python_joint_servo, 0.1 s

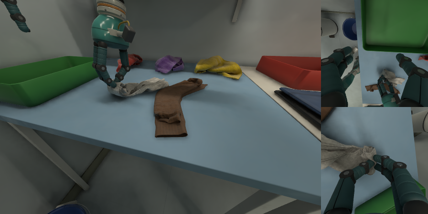R joints 106 42 -80 86 -79 73 124, 507 -2 55, -12 22 -97, -48 84 25, 0, tips 0 -9 146, 12 5 147, -12 5 147. L joints 104 60 -61 81 -88 101 10, 583 221 186, 1 0 -100, 82 -57 1, 100, tips 0 59 146, 12 -58 147, -12 -58 147. Torso joints 409. Base. Head -20 35. Camera 182 -30 174, 77 -28 -58, -34 -94 0
right.servo_j([1.842, 0.732, -1.395, 1.499, -1.371, 1.282, 2.171])
right.gripper.move(0.000)
right.move_thumb(0.000, -0.009, 0.146)
right.move_index(0.012, 0.005, 0.147)
right.move_middle(-0.012, 0.005, 0.147)
left.servo_j([1.821, 1.048, -1.056, 1.407, -1.541, 1.769, 0.173])
left.gripper.move(0.100)
left.move_thumb(0.000, 0.059, 0.146)
left.move_index(0.012, -0.058, 0.147)
left.move_middle(-0.012, -0.058, 0.147)
torso.move(0.409)
base.move(0.000, 0.000, 0.000)
head.move(-0.349, 0.619)

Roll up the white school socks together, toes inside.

right.servo_j([1.789, 0.779, -1.341, 1.479, -1.293, 1.263, 2.098])
right.gripper.move(0.001)
right.move_thumb(0.000, -0.003, 0.143)
right.move_index(0.012, -0.001, 0.145)
right.move_middle(-0.012, -0.001, 0.145)
left.servo_j([1.820, 1.048, -1.057, 1.406, -1.542, 1.770, 0.173])
